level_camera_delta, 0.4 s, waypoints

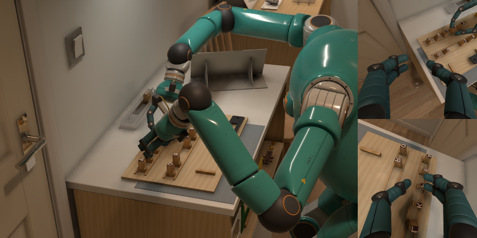R -83 858 1465, -24 74 -63, -96 -28 5, 25, tips 0 -22 146, 12 20 146, -12 21 146. L -86 763 1226, -41 79 46, 75 1 66, 38, tips 0 28 145, 12 -27 146, -12 -27 146. Base. Camera 943, -2 49 87, 100 4 0

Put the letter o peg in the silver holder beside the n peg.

R523507383497500501500t500500500i500500500m500500500 L500500500500500500501t500500500i500500500m500500500 B500500500
